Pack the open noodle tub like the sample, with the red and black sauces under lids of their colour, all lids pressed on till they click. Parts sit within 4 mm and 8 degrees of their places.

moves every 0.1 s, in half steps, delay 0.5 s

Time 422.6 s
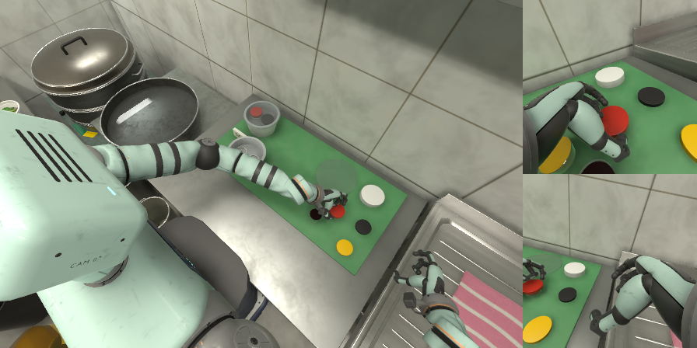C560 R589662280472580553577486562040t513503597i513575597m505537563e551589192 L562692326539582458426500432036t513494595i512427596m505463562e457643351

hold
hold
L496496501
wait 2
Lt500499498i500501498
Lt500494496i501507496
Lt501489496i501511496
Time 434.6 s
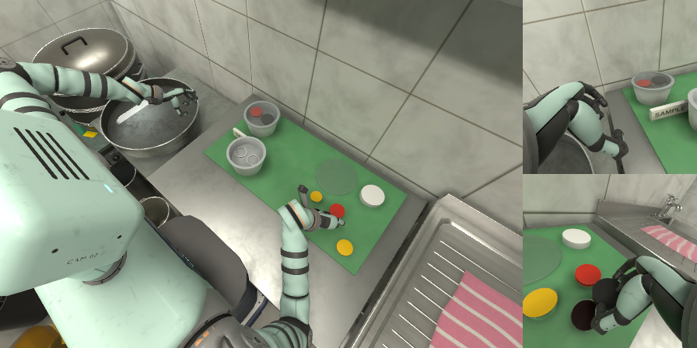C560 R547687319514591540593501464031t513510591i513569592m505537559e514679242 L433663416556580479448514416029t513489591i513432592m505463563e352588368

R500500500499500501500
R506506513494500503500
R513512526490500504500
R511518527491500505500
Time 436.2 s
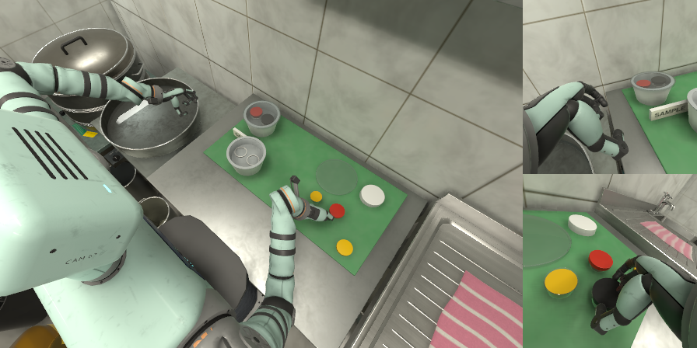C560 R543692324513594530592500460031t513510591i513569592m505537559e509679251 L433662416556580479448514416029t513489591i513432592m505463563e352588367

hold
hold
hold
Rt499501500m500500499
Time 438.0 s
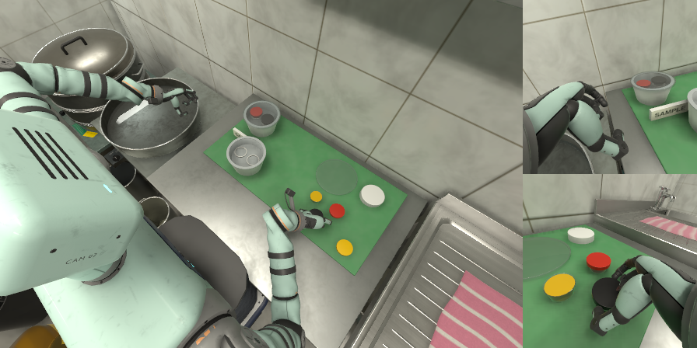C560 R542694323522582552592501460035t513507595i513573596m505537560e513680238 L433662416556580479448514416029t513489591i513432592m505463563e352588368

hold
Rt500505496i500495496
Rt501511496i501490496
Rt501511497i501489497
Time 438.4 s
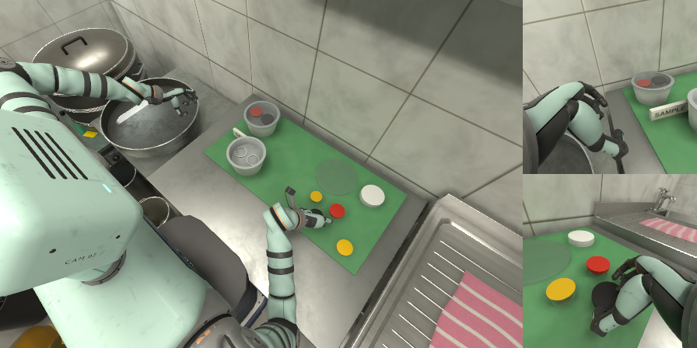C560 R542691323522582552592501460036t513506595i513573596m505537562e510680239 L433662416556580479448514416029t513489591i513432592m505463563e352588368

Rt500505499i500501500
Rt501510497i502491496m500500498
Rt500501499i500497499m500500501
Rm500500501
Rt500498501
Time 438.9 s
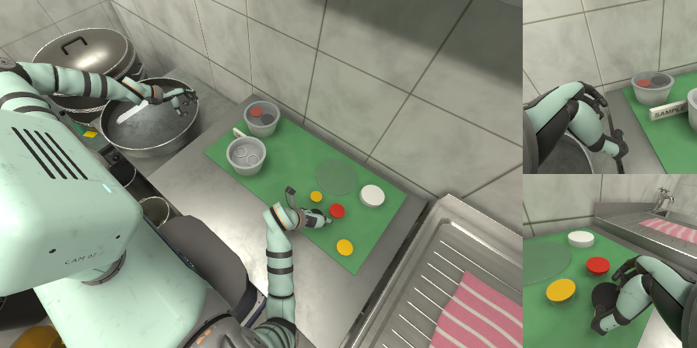C560 R542691323522582552592501460029t513510592i513568593m505537562e509680239 L433662416556580479448514416029t513489591i513432592m505463563e352588368

Rt500505499i501492498m500500499
Rt500501500i500500501m500500499
Ri500501501m500499500
R502498496m500500501
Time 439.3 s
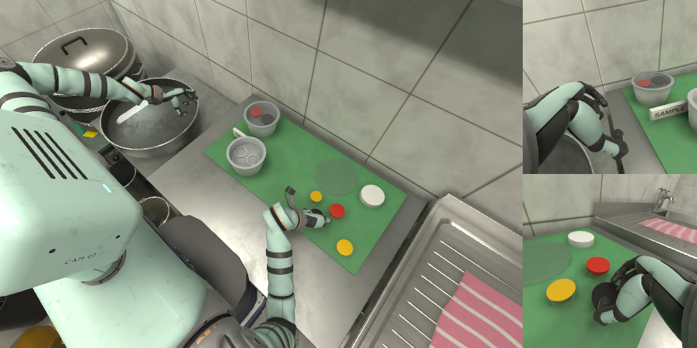C560 R542691323522582552592501460015t514520590i514559590m505537561e509680239 L433662416556580479448514416029t513489591i513432592m505463563e352588368

hold
hold
R500500497
hold
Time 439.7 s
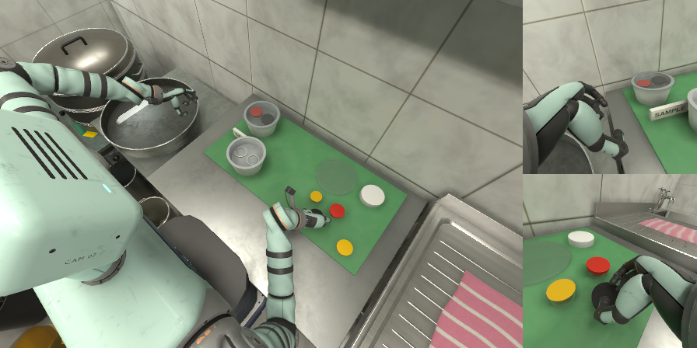C560 R542691323522582552592501460012t513521590i515556590m505537562e509680239 L433662416556580479448514416029t513489591i513432592m505463563e352588368

hold
hold
R503500497
R502504496
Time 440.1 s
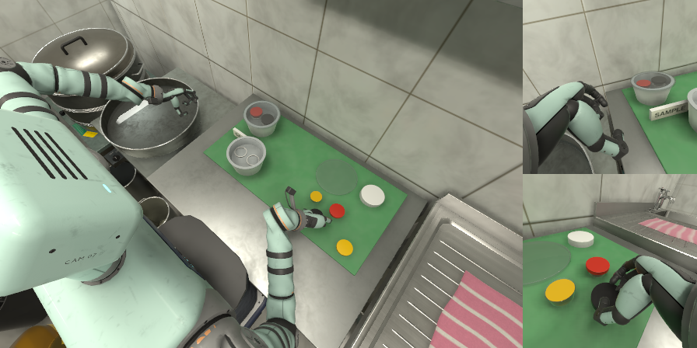C560 R543691323522582552592501460016t513519590i514559592m505536563e510680239 L433662416556580479448514416029t513489591i513432592m505463563e352588368

R500508497
R500510497
R500508497
R499512499t500500501
R500516500500500500500
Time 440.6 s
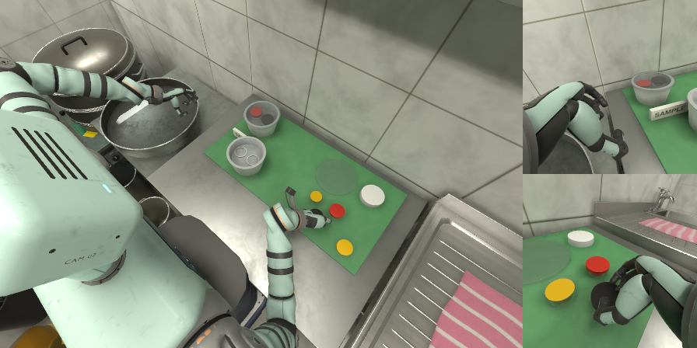C560 R543691323522582552592501460016t513519590i514559592m505537563e510680239 L433662416556580479448514416029t513489591i513432592m505463563e352588368

R501520499
R501520499i498501501
hold
Rt497499502i498501502
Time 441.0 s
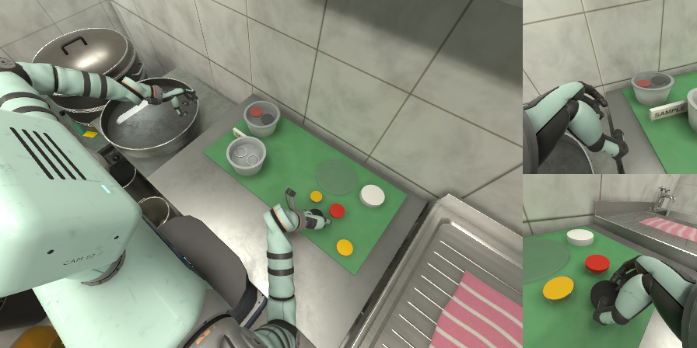C560 R543693322523582553592500460016t514519590i515559591m505537563e510680238 L433662416556580479448514416029t513489591i513432592m505463563e352588368

Rt496499502i498501503
Rt495499502i498501503
R501510501t493491503i496509503
R501494501t492488502i495513503
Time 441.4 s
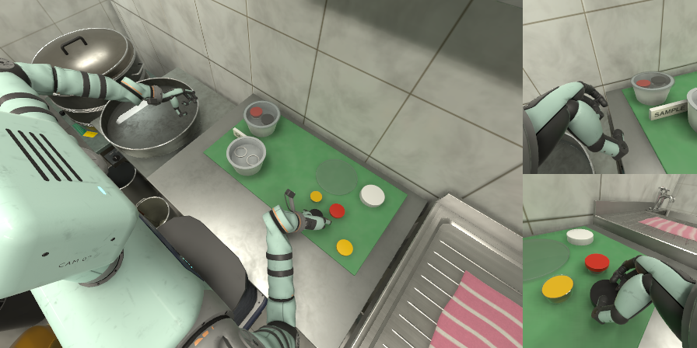C560 R543693322523582553592500460016t516520590i515559590m505537563e510680237 L433662416557580479448514416029t513489591i513432592m505463563e352588368

R500478497499496501500t493486501i496515502
R499468490496490501500t493489499i496512500e509498495
R497466479493482501500t500498499i499501499
R493470471493476501500t504503499i501495499
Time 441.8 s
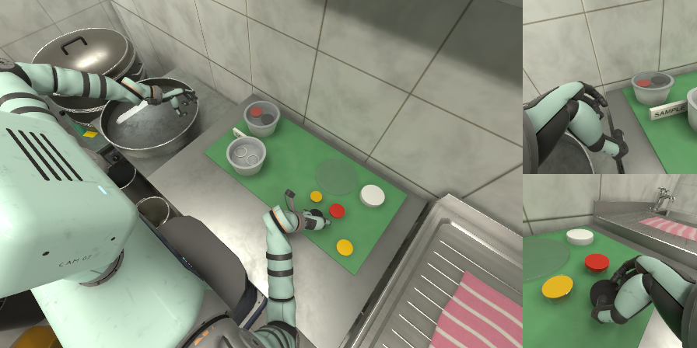C560 R543693322523582553592500460016t517519590i515559590m505537563e510680237 L433662416557580479448514416029t513489591i513432592m505463563e352589368

R494478473493478501500
R498486480493484501500
R498492489496490501500t501501500
hold
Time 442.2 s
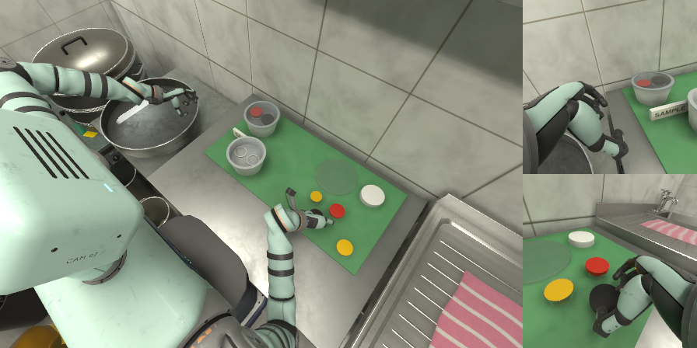C560 R543689322520583552593500463035t509507592i512573593m505537563e510680238 L434663416556580479448514416029t513489591i513432592m505463563e352589368

R500498497
hold
hold
Ri500500501
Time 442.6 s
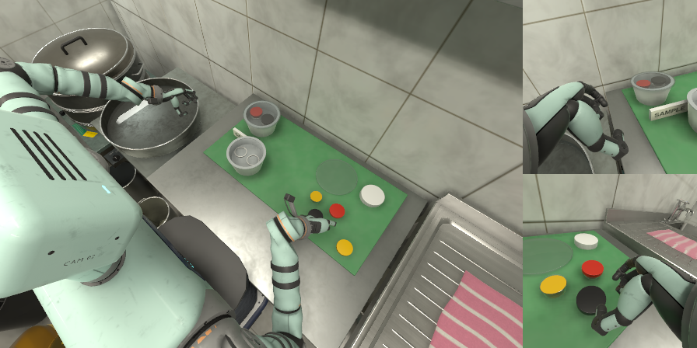C560 R541685316512586550598499479030t513510591i513569592m505537563e513680232 L433662416556580479448514416029t513489591i513432592m505463563e352588368

Rt501497506i499505507
Rt502490512i499513512
Rt500484512i500516511
Rt499484507i501512505
Rt500489501i501507500
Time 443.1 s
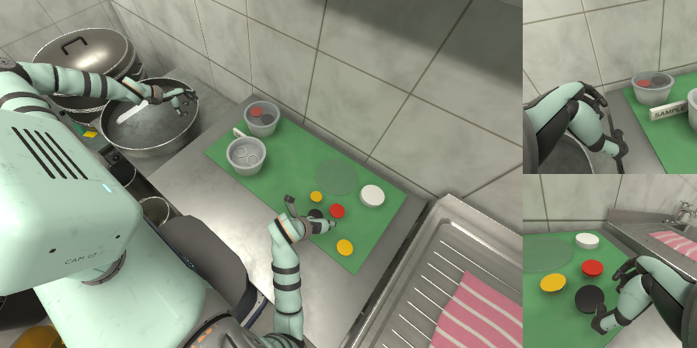C560 R541685316511586549598499480030t513510591i513569592m505537563e514679231 L433662416556580479448514416029t513489591i513432592m505463563e352588368

Rt500495499
hold
Rt499499500
Rt499504501i500498500
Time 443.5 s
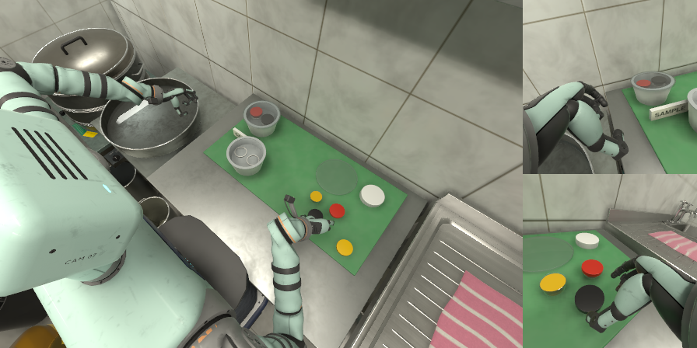C560 R541685316511586549598499480050t514498603i512585604m505537563e514679231 L433662416556580479448514416029t513489591i513432592m505463563e352588368

R503506506t499510501i500492500
R506514516t500509501i500489500
R506518519500500503500t500506500
R505522517t500505500i500498499e514496509
R502520509i500498500
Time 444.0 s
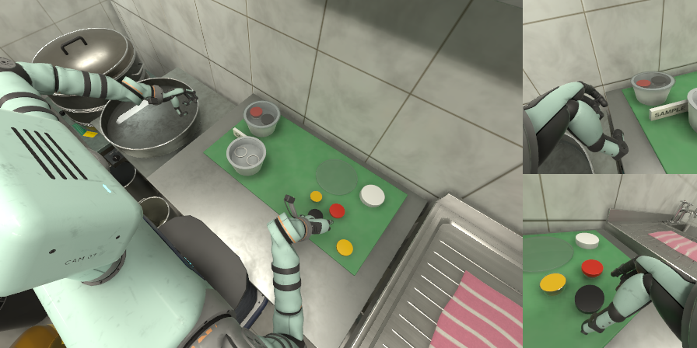C560 R541685316511586549598499480059t513490603i513586605m505537563e514679231 L433662416556580479448514416029t513489591i513432592m505463563e352588368

R501518501t500504500i500500501
R500510497
R499502496
Ri500500499
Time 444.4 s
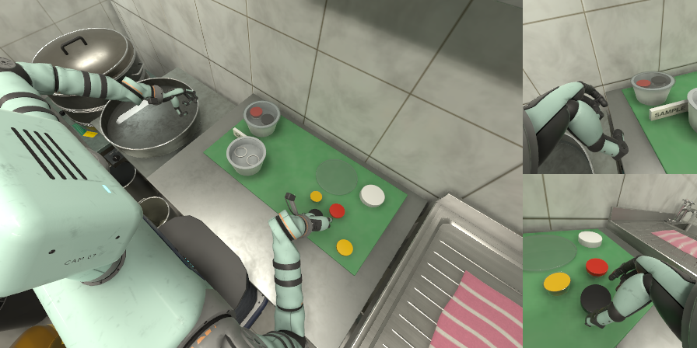C560 R542688319510587549598500480044t513499604i513575605m505537563e515679233 L433662416556580479448514416029t513489591i513432592m505463563e352588368

Ri500500499
Rt500501500i500502499
Rt500505500i500496500
Ri500494500
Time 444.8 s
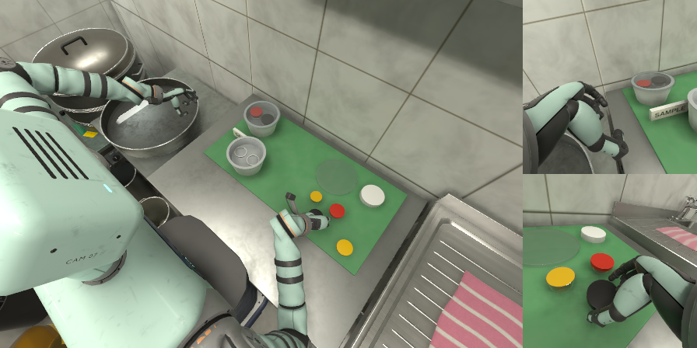C560 R542692321510587549598500480040t513503604i513575606m505537563e517679233 L433662416556580479448514416029t513489591i513432592m505463563e352588368

Rt500505500
Rt500504500i500494500
Rt500499500i500495500
Rt500502500i500497500
Rt501507500i501494500m500500498
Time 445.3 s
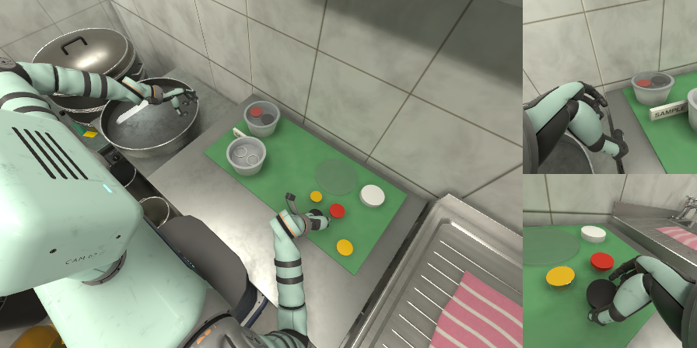C560 R542692321509587549598500480038t513505604i513575605m505537563e516679233 L433663416556580479448514416029t513489591i513432592m505463563e352588368

Rt501513499i501491499m500500497
hold
Rt501512499i501488499m500500497
R499482499t500512499m500500497
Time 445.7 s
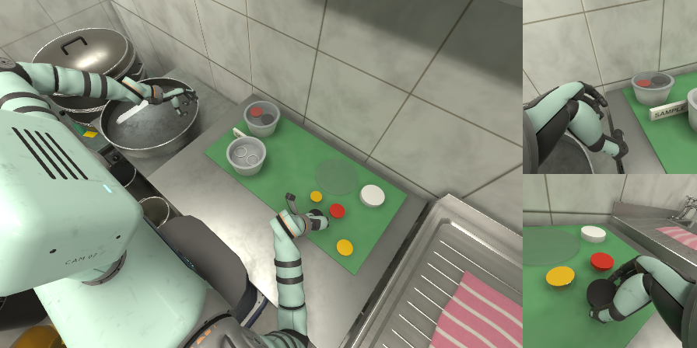C560 R542692321510587549598500480032t513508604i513568605m505537563e516679233 L433662416556580479448514416029t513489591i513432592m505463563e352588368

R499464501500498500500
R482460516500490500500m500500497
R466462534500480500500e505496533
R451462550500472500500e512494543
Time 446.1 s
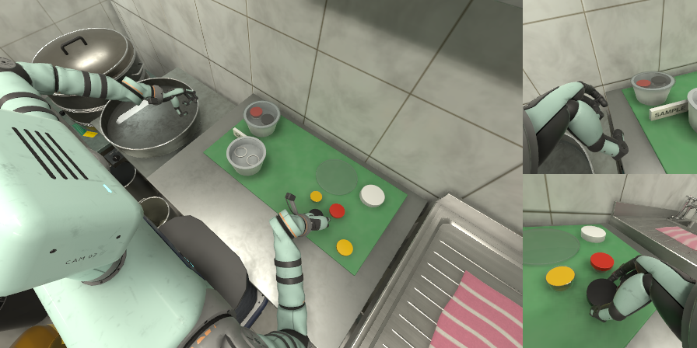C560 R542692321509587549598500480030t513510604i513568605m505537560e516679233 L433662416556580479448514416029t513489591i513432592m505463563e352588368

R440460559500468500500t501512499m500500498e507492553
R439462563500466500500e504490555
R440462562501466501500e509486554
R439462561501466501500m500501498e528476555
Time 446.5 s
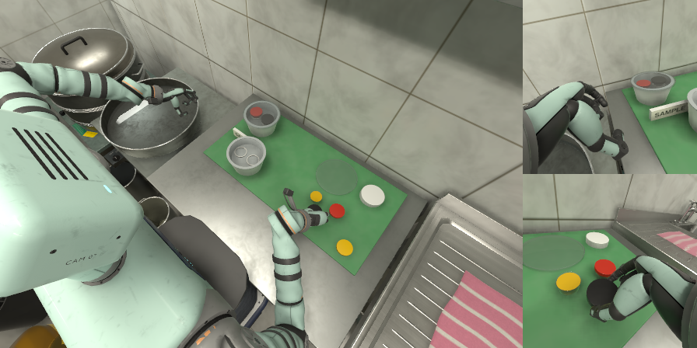C560 R539686324507587549599501486030t512510604i513568605m505537556e515679236 L433662416556580479448514416029t513489591i513432592m505463563e352588368

R439462561501464501500e544464557
R439466563501464501500e546456560
R436472566501464501500e541452563
R436480566501464501500e541446563
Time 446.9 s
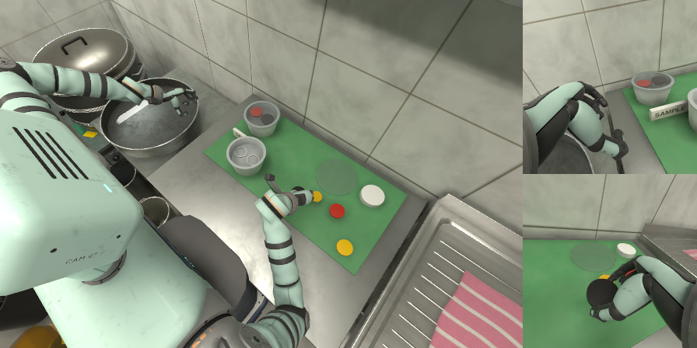C560 R526678337495587549599500510030t512510604i513568605m505537554e516677248 L433662416556580479448514416029t513489591i513432592m505463563e352588368

R437486565501464501500e530448560
R437492562501464501500e527442557
R440498559501466501500e520444552
R455502546501474501500e506462540
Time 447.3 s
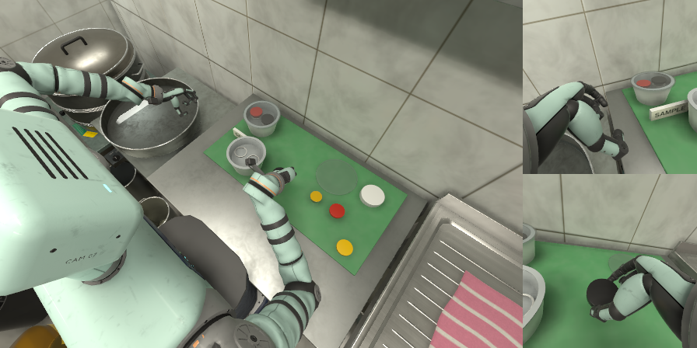C560 R511671352482587546593500536030t512510604i513568605m505538553e523670261 L434662416556580479448514416029t513489591i513432592m505463563e352588368

R469502531501482501500e497478527
R484500515501490501500
R497496503
hold
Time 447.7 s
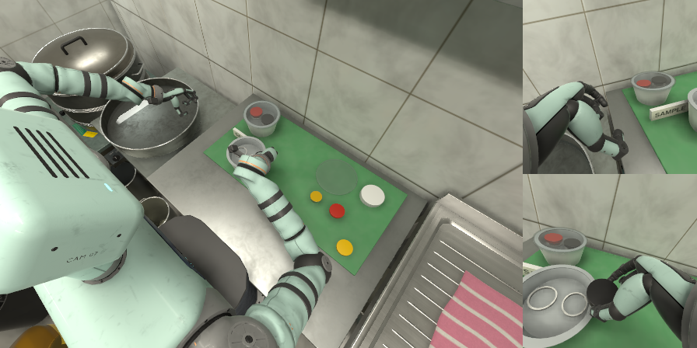C560 R496669366471587540580500560030t512510604i513568605m505538553e530658275 L433662416556580479448514416029t513489591i513432592m505463563e352588367

hold
hold
R499514499
R497528497
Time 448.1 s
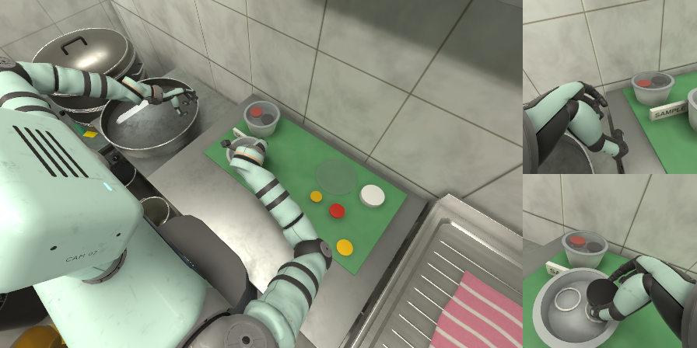C560 R490670373466587536573500568030t512510604i513568605m505538553e530652281 L433662416556580479448514416029t513489591i513432592m505463563e352588367

R499530496501500501500
R500528497t502512499
R500522497
R499514496
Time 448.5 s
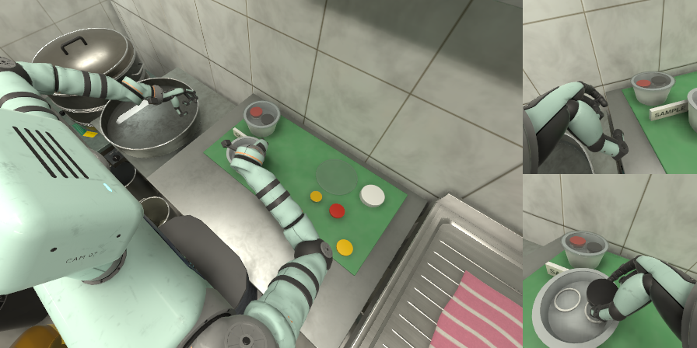C560 R490670373466587536573500568030t512510604i513568605m505538553e530652281 L433662416556580479448514416029t513489591i513432592m505463563e352588367

R500510497
R500508497
R500504497
hold
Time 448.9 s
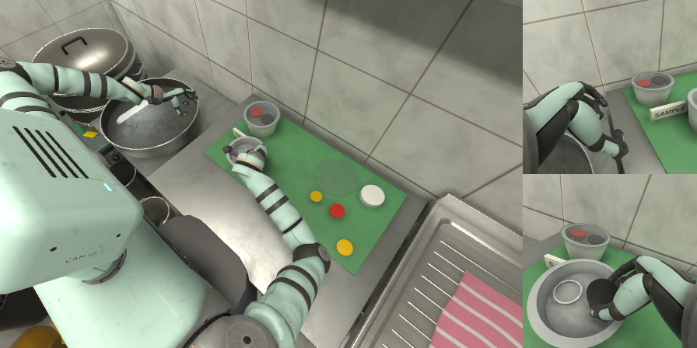C560 R490678373465586536573500568030t513510605i513568605m505538553e529655279 L433662416556580479448514416029t513489591i513432592m505463563e352588367

hold
Rt500509499i500491499
R500498497t500503500i500497500
Rt500499500i500501500
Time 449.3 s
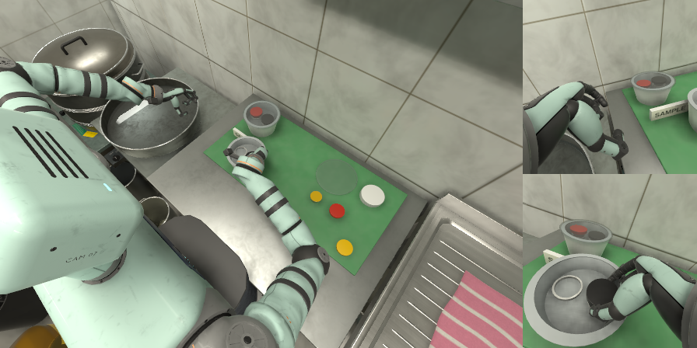C560 R490680373465586537573500568030t514510605i513568605m505538553e529656279 L433662416556580479448514416029t513489591i513432592m505463563e352588367

Rt500499500i500501500
Rt500498500i500502500
Rt500498500i500502500
Rt500495500i500505500m500500501
Rm500499505
Rt499498500m500498506
Rm500499506
R500494497m500500505
R500478497
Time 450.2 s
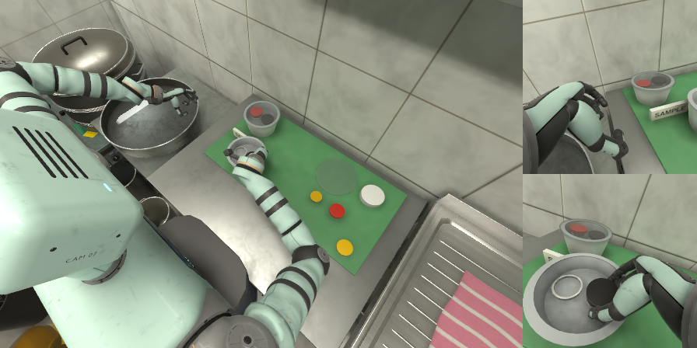C560 R490681373465586537573500568034t514507605i513570605m505538553e528656278 L433662416556580479448514416029t513489591i513432592m505463563e352588367

R503462494e507486510
R516458485500506500500m500500501
R531464472500510500500m500500501
R553480455500516500500
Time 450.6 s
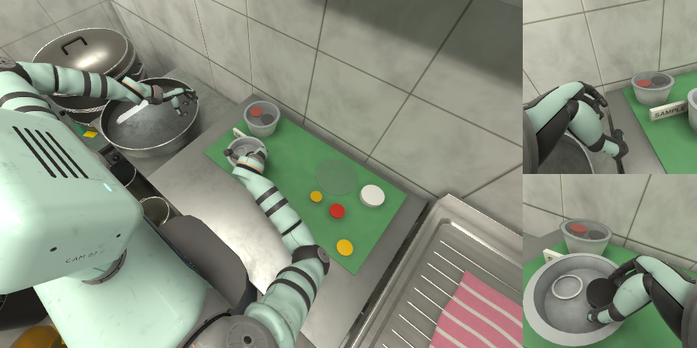C560 R490681373465586537573500568038t513504605i513574605m505536559e528656278 L433662416556580479448514416029t513489591i513432592m505463563e352588367

R572494443500522500500e529516449
R581502435500526500500e530516441
R581506435499526499500e526516436
R581512435499526499500e522514435
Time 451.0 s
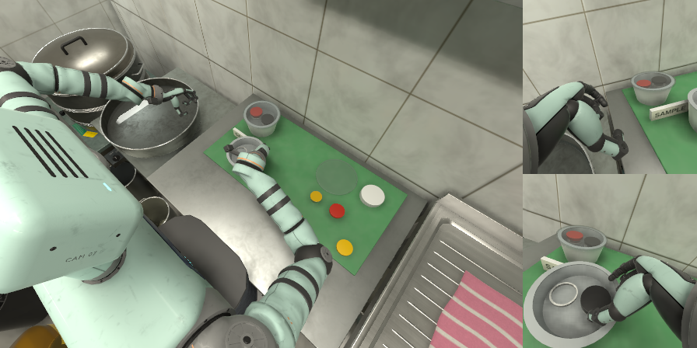C560 R492673371466586538575501566039t513504605i513574605m505536562e530655279 L433662416556580479448514416029t513489591i513432592m505463563e352588367

R580518436500528500500e520514433
R580520436500528500500e516512434
R580522436499526499500e516508434
R580522436499526499500e515502436
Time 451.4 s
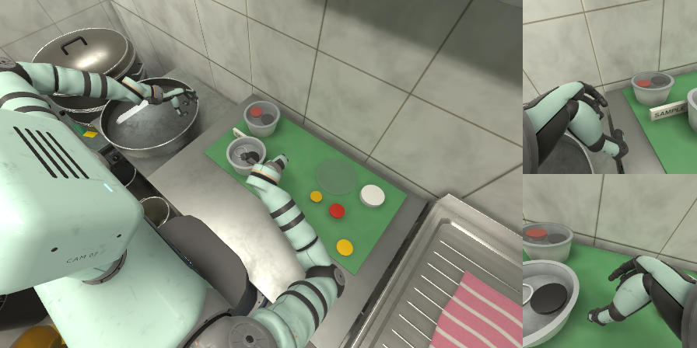C560 R508673359473586543585501553039t513504605i513574605m505536562e536658268 L434662416556580479448514416029t513489591i513432592m505463563e352588367

R581520438499526499500e512498435
R578518437500526500500e510496437
R578516437500528500500e509494441
R577514439499526499500e508492447
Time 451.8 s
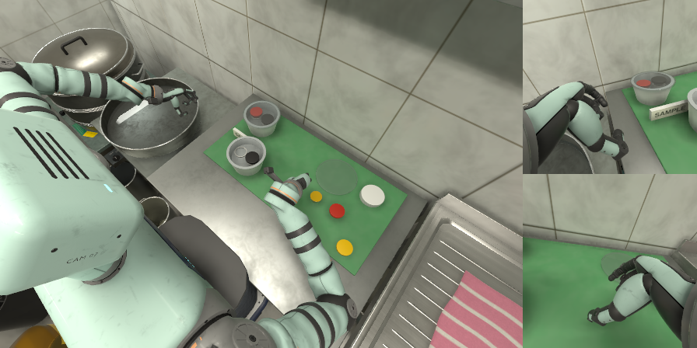C560 R527677345482586547594501535039t513504605i513574605m505536562e541661253 L433662416556580479448514416029t513489591i513432592m505463563e352588367

R571512444499524499500e507490454
R555510456501518499500e505492466
R535504471501512499500e502494479
R518502484
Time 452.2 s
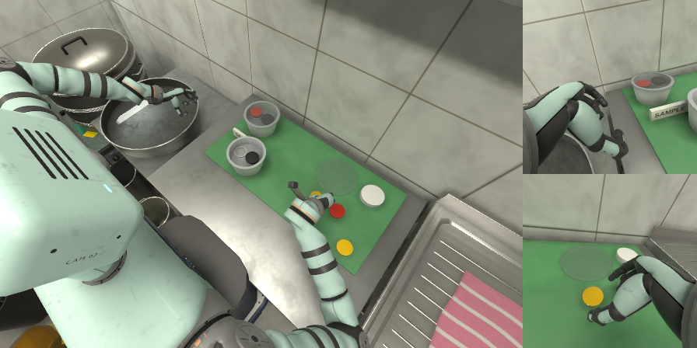C560 R545682332491586550599501515039t513504605i513574605m505536562e545660238 L433662416556580479448514416029t513489591i513432592m505463563e352588367

R505498493
R499496499500502500500
hold
hold
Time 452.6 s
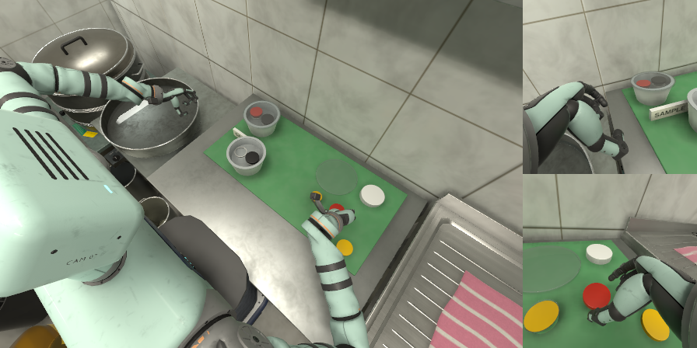C560 R559685322500586551600501500039t513504605i513574605m505536562e546658227 L434662416556580479448514416029t513489591i513432592m505463563e352588368

R501508507499500499500
R502518517
R502522520
R501522516
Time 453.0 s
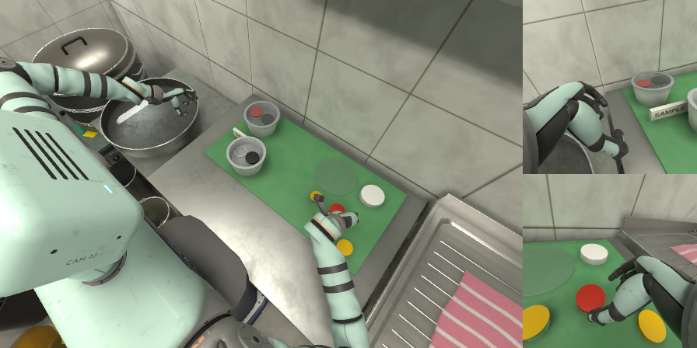C560 R561685321501586551600501497039t513504605i513574605m505536562e546658226 L433662416556580479448514416029t513489591i513432592m505463563e352588368

R501520507
R500516500500498500500
R500508497
R500500497500500500500
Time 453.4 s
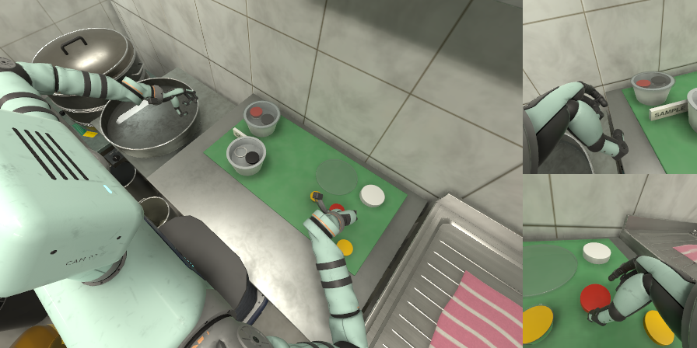C560 R561688324501587550600500497039t513504605i513574605m505536562e546659228 L433662416556580479448514416029t513489591i513432592m505463563e352588368

hold
hold
Rt500504500i500495500
hold
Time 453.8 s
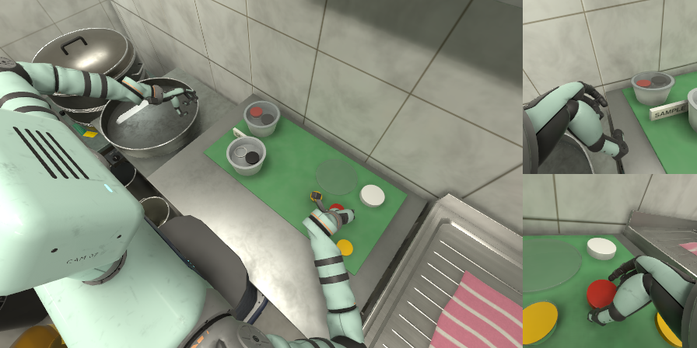C560 R561692326501587550600500498039t513504605i513574605m505536562e545660230 L433662416556580479448514416029t513489591i513432592m505463563e352588368

Rt500504500
Rt500503500i500495500
Rt500503500i500495500
Rt500499500i500499500
Rt500503500i500497500
Rt501508499i501493499m500500498
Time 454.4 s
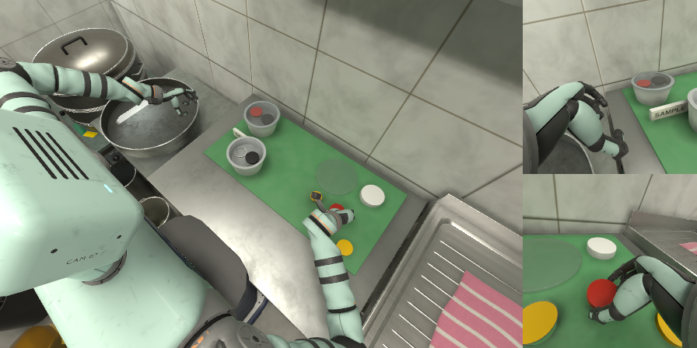C560 R561692326501587550600500498033t513507605i513570605m505536562e545660230 L433662416556580479448514416029t513489591i513432592m505463563e352588368

Rt501512499i501489499m500500497
Ri501490499
Rt501512499i501488499m500500497
Rm500500497
R499488499
R497470500m500500497e508494506
R484460509500494500500e509492513
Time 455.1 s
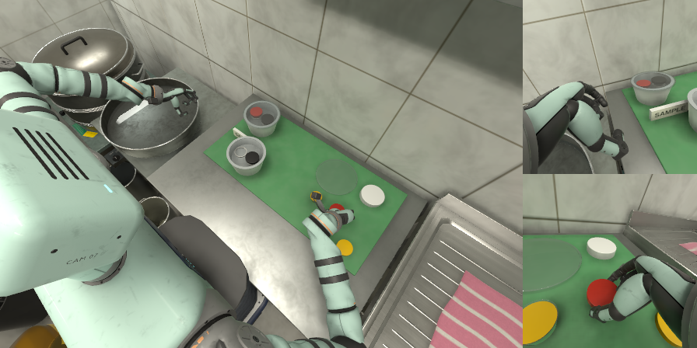C560 R561692326501587550600500498030t513509604i513567605m505536560e545660230 L433662416556580479448514416029t513489591i513432592m505463563e352588368

R463458522500486500500e505496523
R444458537500478500500m500500498e502498536
R432458548500474500500e501498545
R425458551500472500500e497498554
R424460553500472500500m500501499e497498556
